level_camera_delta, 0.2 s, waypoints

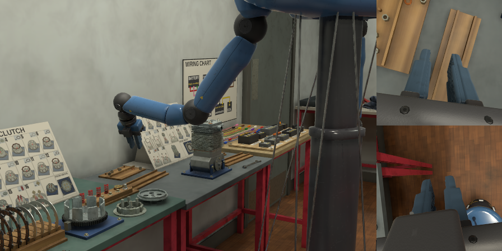R 653 321 2149, 7 86 51, 89 18 -42, 17. L -221 414 1981, 17 87 47, 94 0 -34, 25. Base. Camera 1349, 0 17 99, 100 0 0

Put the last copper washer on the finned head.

R500500498500500500500 L500500498500500500500 B499500500
